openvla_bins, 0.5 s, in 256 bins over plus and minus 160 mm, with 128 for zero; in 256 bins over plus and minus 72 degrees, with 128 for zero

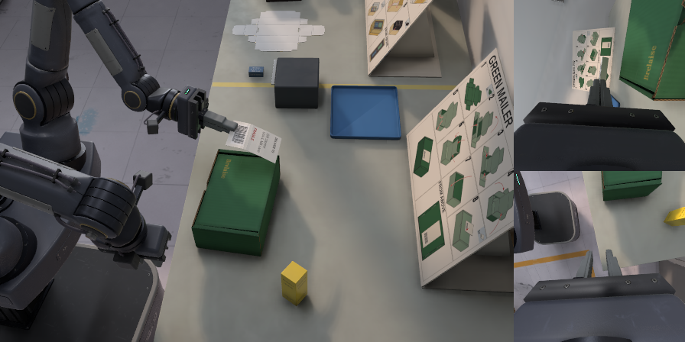R -190 154 1043, 11 45 88, 98 12 -19, 24. L -55 -94 1279, 91 36 -20, -9 64 76, 0. Base. Camera 1039, -6 -66 -74

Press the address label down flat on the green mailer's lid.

167 98 155 128 129 127 56 118 156 114 128 127 129 1 128 128 128
